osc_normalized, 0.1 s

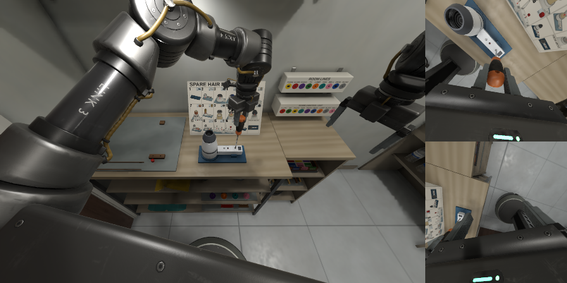R 486 -310 341, 0 0 -100, -73 -69 0, 110. L 597 1 238, 0 -1 -100, 72 -69 0, 31. Base. Camera 127 16 640, 64 14 -76, 21 -98 0

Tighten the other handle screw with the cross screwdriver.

[0.000, 0.000, 0.000, 0.000, 0.000, 0.000, -1.00, 0.002, -0.002, 0.003, -0.001, 0.000, 0.270, 1.00, 0.000, 0.000, 0.000]
